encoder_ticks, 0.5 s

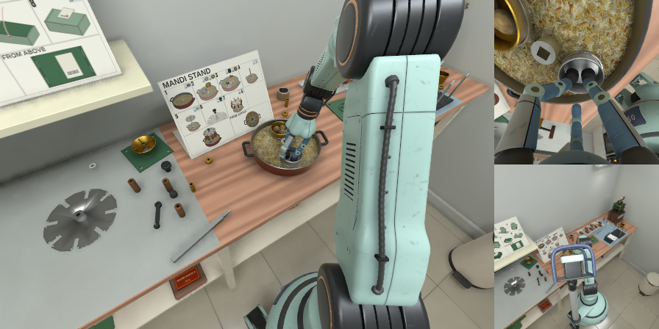R joints 35 29 103 18 50 145, 400 -235 82, 1 20 -98, -97 23 3, 38, tips 0 -17 146, 13 14 156, -39 22 147. Torso joints 286. Base. Head -32 52. Camera 35 170 670, 52 -33 -79, -53 -85 0
2445,2378,3216,2258,2616,3703,38,0,-17,146,13,14,156,-39,22,147,286,0,0,2048,1684,2639

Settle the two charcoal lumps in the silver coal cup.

2443,2375,3224,2260,2612,3702,39,0,-17,146,15,15,156,-39,23,147,286,0,0,2048,1685,2639
